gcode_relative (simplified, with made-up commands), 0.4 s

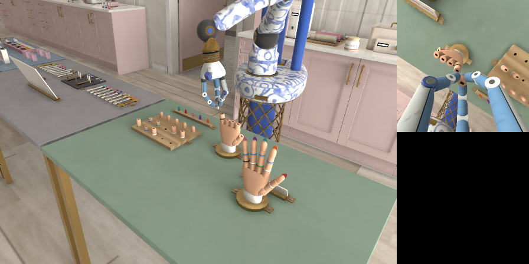R 520 -80 193, 8 20 -98, -35 -91 -22, 11, tips 0 -14 146, 11 6 146, -13 7 146. Base. Camera 1475 207 622, -82 -31 -49, -36 93 2

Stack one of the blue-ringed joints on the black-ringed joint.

G91 G1 X-3.5 Y11.0 Z1.1 A0.5 B0.1 C0.0 S0.0
